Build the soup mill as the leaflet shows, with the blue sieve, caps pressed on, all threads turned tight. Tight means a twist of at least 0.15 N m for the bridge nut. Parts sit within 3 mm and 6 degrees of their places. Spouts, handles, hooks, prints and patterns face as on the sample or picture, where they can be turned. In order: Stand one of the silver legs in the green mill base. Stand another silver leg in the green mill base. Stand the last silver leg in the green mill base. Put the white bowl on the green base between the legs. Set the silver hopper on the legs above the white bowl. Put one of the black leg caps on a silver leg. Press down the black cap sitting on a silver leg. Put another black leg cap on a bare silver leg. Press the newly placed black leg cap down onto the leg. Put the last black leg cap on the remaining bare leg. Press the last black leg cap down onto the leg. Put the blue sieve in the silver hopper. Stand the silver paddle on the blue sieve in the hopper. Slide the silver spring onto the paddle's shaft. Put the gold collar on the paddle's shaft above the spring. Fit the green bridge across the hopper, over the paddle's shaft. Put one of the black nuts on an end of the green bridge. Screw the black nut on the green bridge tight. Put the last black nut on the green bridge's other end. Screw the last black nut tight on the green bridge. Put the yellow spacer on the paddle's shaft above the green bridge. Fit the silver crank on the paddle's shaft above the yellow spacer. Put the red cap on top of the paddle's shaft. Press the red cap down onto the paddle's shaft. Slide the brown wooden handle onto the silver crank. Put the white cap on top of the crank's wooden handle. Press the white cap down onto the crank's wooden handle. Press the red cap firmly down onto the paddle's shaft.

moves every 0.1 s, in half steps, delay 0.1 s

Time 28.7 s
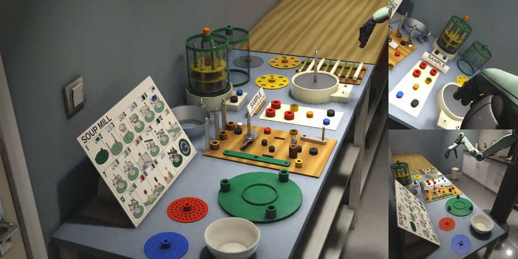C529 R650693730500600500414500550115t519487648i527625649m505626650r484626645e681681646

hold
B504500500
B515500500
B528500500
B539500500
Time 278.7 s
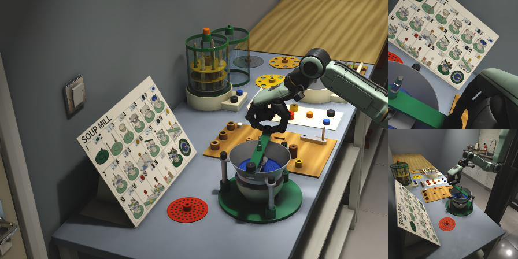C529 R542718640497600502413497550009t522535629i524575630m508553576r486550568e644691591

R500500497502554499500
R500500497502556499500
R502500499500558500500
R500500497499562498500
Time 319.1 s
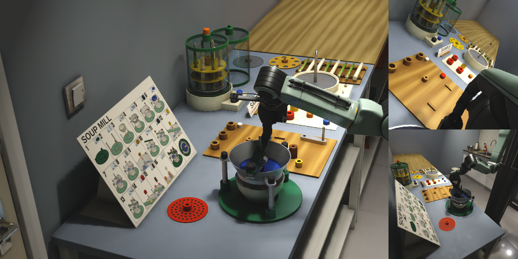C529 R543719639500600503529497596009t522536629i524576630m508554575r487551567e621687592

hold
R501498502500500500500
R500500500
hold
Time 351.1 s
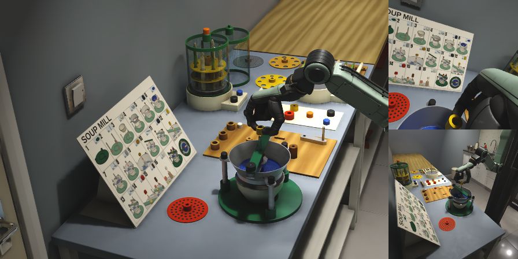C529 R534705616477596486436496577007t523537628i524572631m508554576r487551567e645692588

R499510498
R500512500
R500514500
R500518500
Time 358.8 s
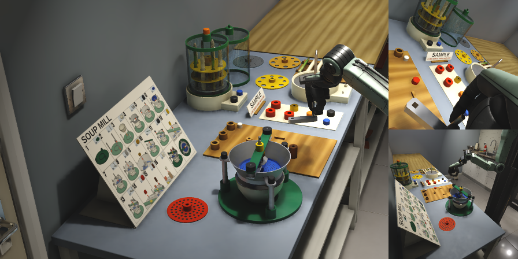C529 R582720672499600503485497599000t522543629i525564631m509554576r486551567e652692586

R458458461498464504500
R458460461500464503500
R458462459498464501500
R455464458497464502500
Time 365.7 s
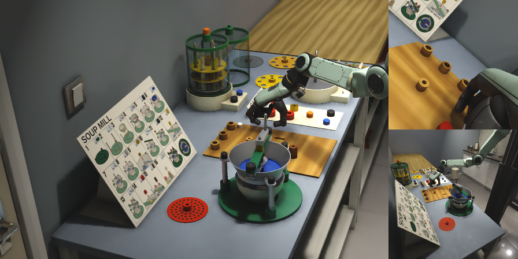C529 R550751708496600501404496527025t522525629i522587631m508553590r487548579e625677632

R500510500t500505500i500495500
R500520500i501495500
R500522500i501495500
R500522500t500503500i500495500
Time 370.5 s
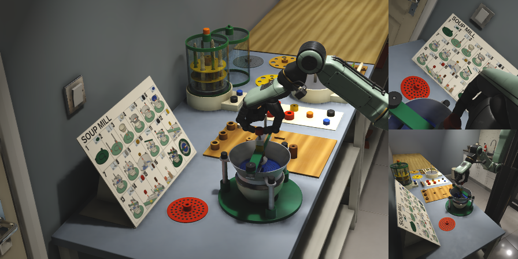C529 R534706617496600502404495527009t522536629i524574631m508554576r486552568e639691590

R500514500
R500512500
R500508500
hold
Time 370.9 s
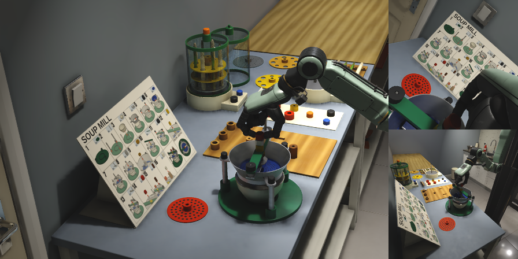C529 R534709617496600503404495526009t522536629i524574631m508554576r486552568e641691590

hold
hold
Rt500501500i500497499
Rt501500500i500499500
Rt500499500i500501500
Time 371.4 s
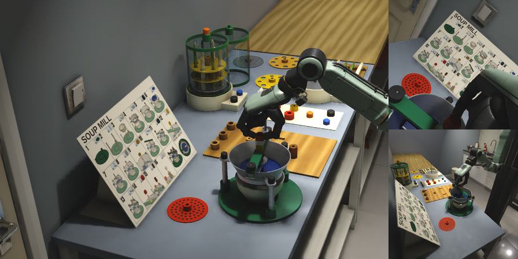C529 R534710617495600503404495526009t522536629i524574631m508554576r486552568e642691590

R500498500
R500492500t500499499i500501499
R500486500t500498500i500501500
R499482498t500496500i500503499
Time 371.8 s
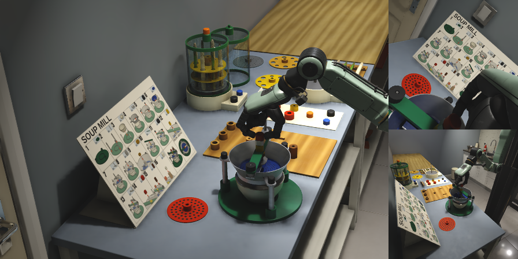C529 R534709617496600503404495526011t522535629i524575631m508554576r486552568e641691590

R499480498
R499486498t500499500i500504500m500499504r500499503
Rt500501500m500500507r500499506
Rt500502500m500500507r500499506
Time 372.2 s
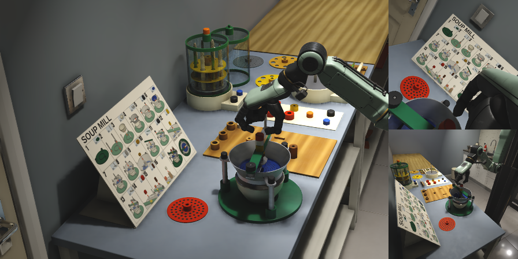C529 R534705617495600503404495527016t522531629i524578630m508554577r486552568e639691590

Rm500500507r500499507
Rt500502500i500498500m500499508r501498507
Rt500505500i500495500m500499506
hold
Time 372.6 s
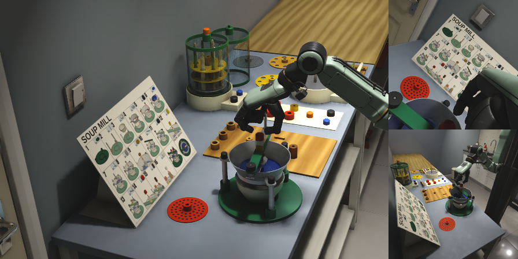C529 R534705617495600503404495526014t522533629i524580631m508553586r486550577e639691590

Ri500495500
Ri501495500
Rt500501500i501495500
Rt500502500i501495500
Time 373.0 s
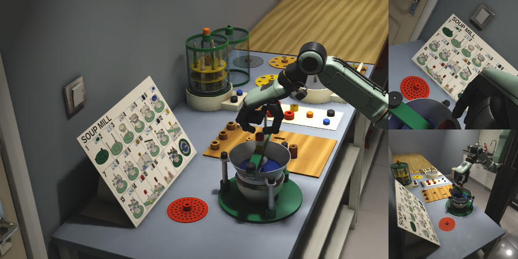C529 R534705617495600503404495526006t522537629i524574631m508552589r487549580e639691590

Rt500503500i500495500
Rt500503500i500495500
Rt500504500i500495500
Rt500504500i501495500
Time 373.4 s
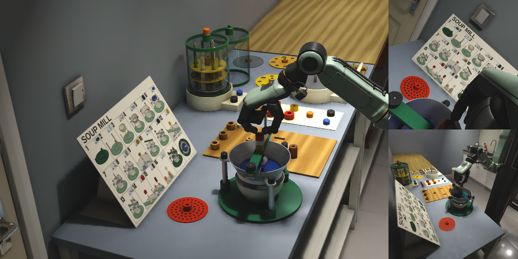C529 R534705617495600503404495526001t522540629i524568631m508552590r487549580e639691590

R500504500t500504500
R500508500t500504500
R501512502t500505500
R501518502
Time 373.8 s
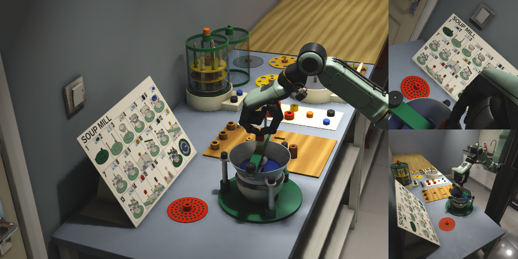C529 R534706617495600503404495526000t522544629i526563631m508552590r487549580e640691590

R500524500t500504500
R500528500t500499500
R501532502t500501499i500497499m500500499r500500499
R501536502t501504498i501495498m500499496r500500496
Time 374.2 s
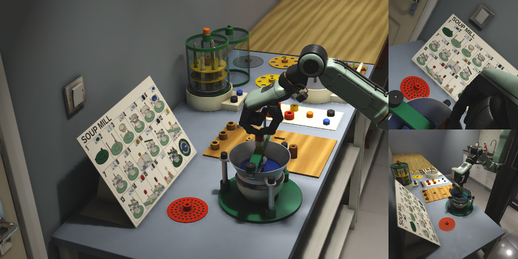C529 R534707617494600503404494527000t522547628i526563630m508552590r487549580e640691590

Rt501506498i501494498
Rm500500496r500500496
R500532500m500500496r500500497
Rm500500496r500500497
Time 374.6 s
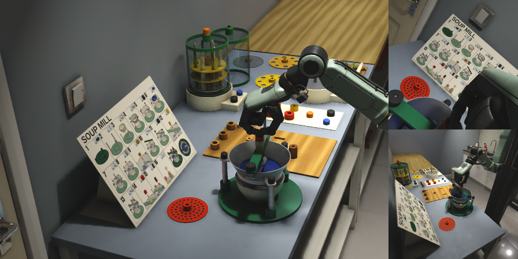C529 R534707617494600502404493527000t522547625i526562627m508552586r487549576e641691590

Rm500500496r500500497
R501514502t501504500i500497500m500500498
R501478502t500494505i498508503m500500502r500500502
R505442511t500484504i497521503m500500507r500500506
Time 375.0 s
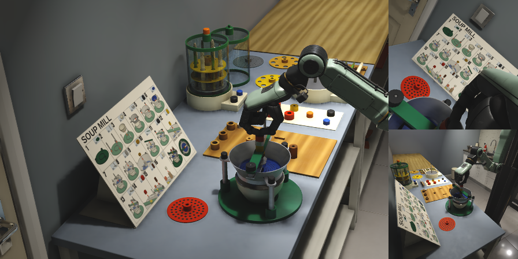C529 R534707617495600502404494527000t522548626i526562628m508552581r487549572e640691590

R518418532500500500500t500480501i497523502m500501507r500499507
R534434554t500483500i498518500m500501505r500500505
R548476574t500489501m500501503
R552518586t500495500i499504500
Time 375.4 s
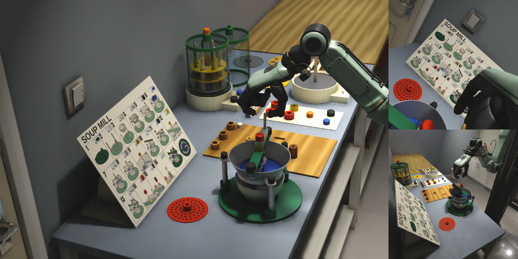C529 R538694623495600502404495527020t522529629i523585631m508552588r487548579e635690593

R550544584499500498500m500500501
R546558578
R544566572
R543572567
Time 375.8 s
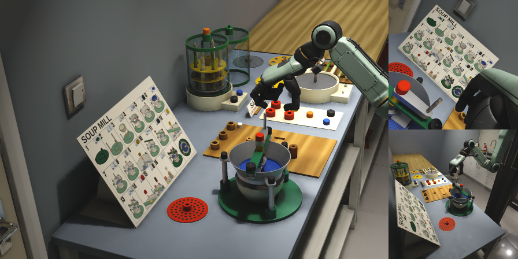C529 R549702642496600501404495526027t522524629i522589631m508553590r487548579e641691594

R541578564
R539582561
R535584559
R530588552
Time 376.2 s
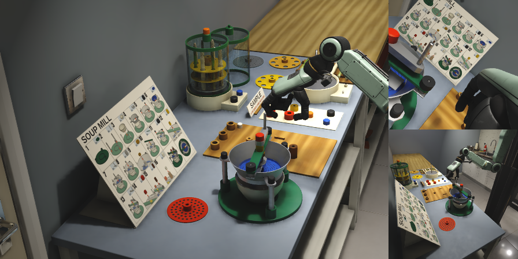C529 R559719656496600501404496526027t522524629i522589631m508553590r487548579e646691592

R527594545
R522590534
R514576520502500499500
R506552508
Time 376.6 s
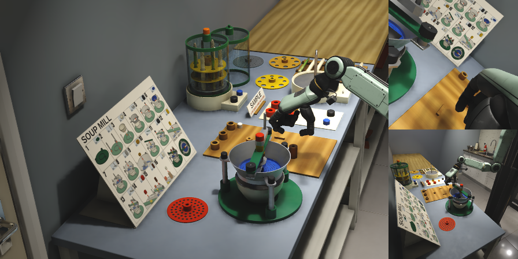C529 R565739666496600501404496526027t522524629i522589631m508553590r487548579e647692593

R501524504
hold
R499498498500500500500
hold
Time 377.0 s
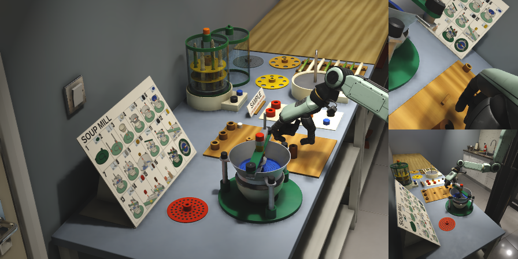C529 R566746668496600501404496526027t522524629i522589631m508553590r487548579e647692593

R500506500t500503500i501497500
R500516500t500505500i501495500
R500522500i501495500
R499524498t500504500i500495500
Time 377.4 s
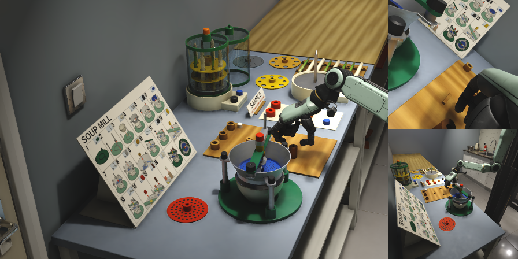C529 R566748667496600501404496526024t522526629i523586631m508553590r487548579e647692593

R499522498i500495500
R500516500t500502500i500495500
R500510500t500502500i501495500
Rt500503500i501495500
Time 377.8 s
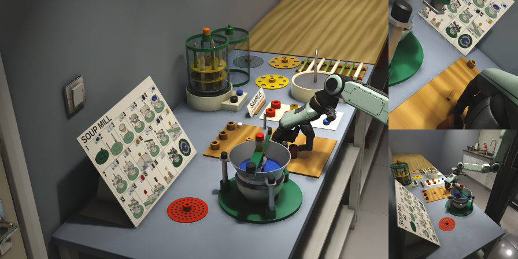C529 R566752667496600501404496526016t522531629i523580631m508553590r487548579e647692593

Rt500503500i501495500
Rt500503500i501495500
Rt500500499i500499499
Rt500502498i500497498m500500498r500500498
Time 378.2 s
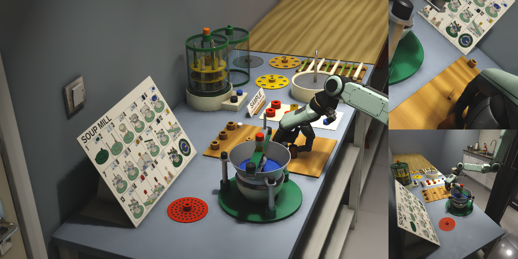C529 R566753667496600501404496526012t522533629i524575631m508553590r487548579e647692593

Rt500505498i500496497m500499496r500500496
hold
Rt500505499i501494498m500500496r500500496
R500494500t501505498m500500496r500500497
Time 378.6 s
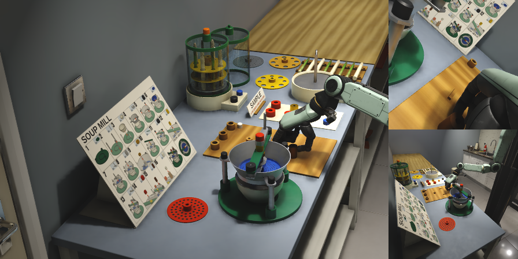C529 R566753667496600501404496526010t522534628i524575630m508552586r487549576e647692593

R500484500i501493498m500500496r500500497
R499468498m500500496r500500497
R498452497m500500496r500501497
R493434490
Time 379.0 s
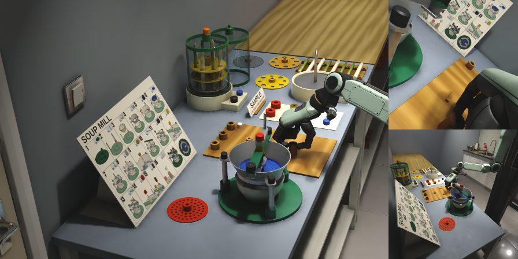C529 R566749667496600501404496526010t523535629i524575631m508552582r487549572e647692593

R486416480m500500496r499501497
R479406471497500500500
R474406464
R469410460t500504498m500502499r500502499
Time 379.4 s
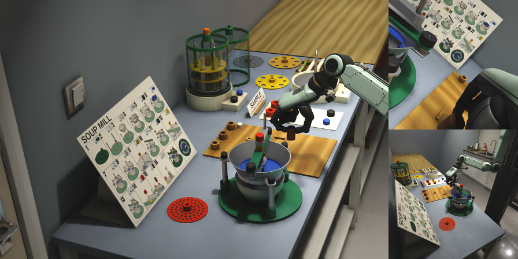C529 R563731663496600501404496526010t523535629i524575631m508552577r486550569e647692592

R467412457498500501500
R465414454
R462416451
R461420449497500500500
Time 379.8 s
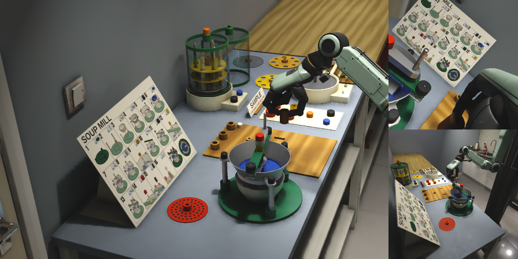C529 R556711653495600501404495527010t523535629i524575631m508554576r486552568e644691594

R459422446
R457428443
R455438441
R460458447
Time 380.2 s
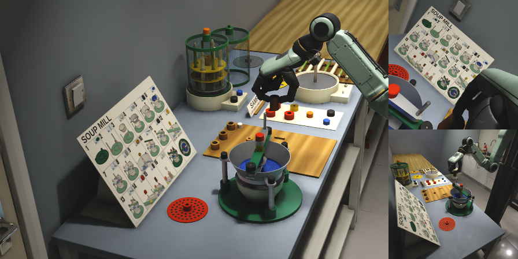C529 R546694641496600500404496527010t523535629i524575631m508554576r486552568e635690598

R472490461498500501500
R484510477
R494510492
hold
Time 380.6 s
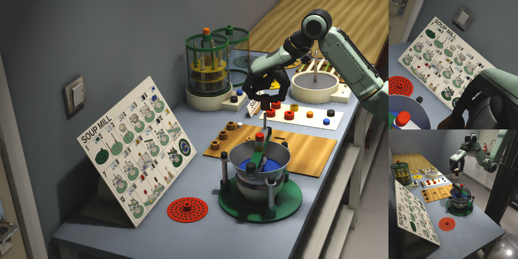C529 R540690632496600500404496527010t523535629i524575631m508554576r486552568e631689598

hold
R501504502500498503500
R502508503498498504500
R502508503
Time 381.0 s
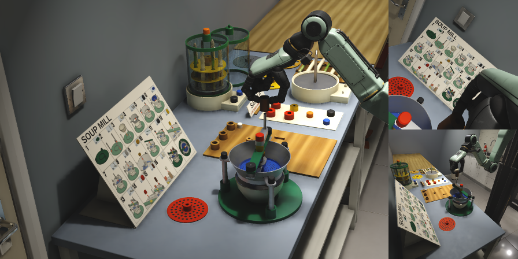C529 R539691632494600499404495526010t523535629i524575631m508554576r486552568e632689598

R502508503
R501510502
R500512500
R499510498
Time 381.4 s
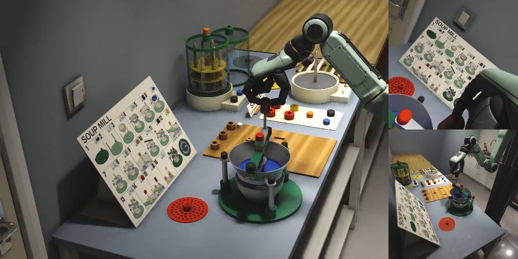C529 R540693633494600498404494526010t523535629i524575631m508554576r486552568e633690597

R500508500
R500506500
hold
hold
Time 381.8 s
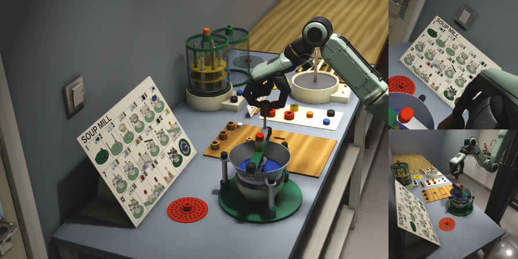C529 R540695633494600498404494526010t523535629i524575631m508554576r486552568e634690596

hold
R502510499
R502520499
R500528500
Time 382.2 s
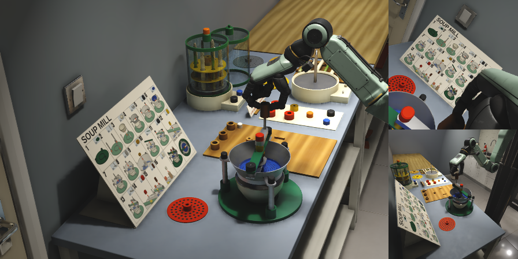C529 R540696633494600498404494526010t523535629i524575631m508554576r486552568e635690596

R499532498
R499532498
R500528500
R500520500
